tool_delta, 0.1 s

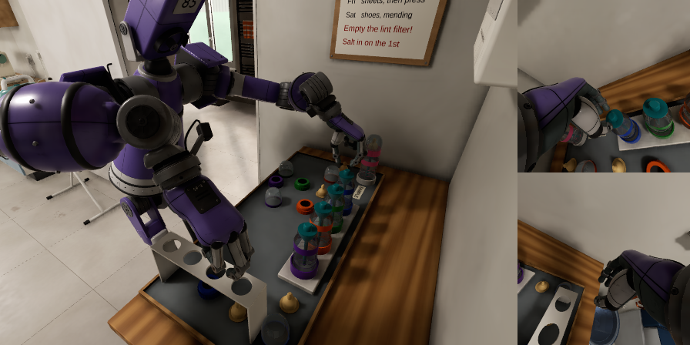R -59 332 286, 0 100 0, 74 0 -68, 28, tips 15 26 124, 24 68 125, 6 68 125, -10 40 66. L 242 399 694, -1 100 -3, -95 0 31, 24, tips 15 -28 124, 24 -67 125, 6 -68 125, -10 -41 60. Base. Camera 1477, -1 53 85, 100 2 0

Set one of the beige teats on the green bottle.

R500499501500500500499t500499500i500499500m500500500r500500500 L461530498500499500502t500501501i500500501m500501501r500501505 B500500500
